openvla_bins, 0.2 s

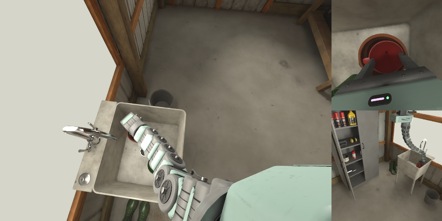R -218 156 1062, 0 36 93, 2 -93 36, 82. Base. Camera 1734, 0 -36 -93

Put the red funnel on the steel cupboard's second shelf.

128 128 128 128 128 128 255 128 128 128
